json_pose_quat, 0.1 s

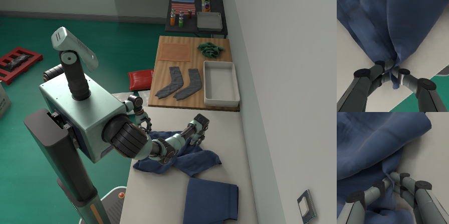R 567 -196 34, 5 7 -100, 99 -10 4, 0, tips 0 -11 145, 12 2 146, -12 2 147. L 421 93 29, 0 -36 -93, -100 0 0, 0, tips 0 6 145, 12 -5 148, -12 -7 143. Base. Camera -219 -691 1336, 49 46 -74, 69 -72 1
{"right": {"position": [0.567, -0.196, 0.034], "rotation": [0.010, -0.740, -0.672, -0.042], "gripper": 0.000, "thumb": [0.000, -0.011, 0.145], "index": [0.012, 0.002, 0.146], "middle": [-0.012, 0.002, 0.147]}, "left": {"position": [0.421, 0.093, 0.029], "rotation": [0.128, 0.696, -0.694, 0.129], "gripper": 0.000, "thumb": [0.000, 0.006, 0.145], "index": [0.012, -0.005, 0.148], "middle": [-0.012, -0.007, 0.143]}, "base": [0.000, 0.000, 0.000]}

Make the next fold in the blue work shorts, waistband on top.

{"right": {"position": [0.569, -0.200, 0.035], "rotation": [0.006, -0.748, -0.662, -0.046], "thumb": [0.000, 0.019, 0.127], "index": [0.012, -0.021, 0.132], "middle": [-0.012, -0.022, 0.132]}, "left": {"position": [0.421, 0.094, 0.030], "thumb": [0.000, -0.024, 0.125], "index": [0.012, 0.022, 0.131], "middle": [-0.012, 0.010, 0.135]}}
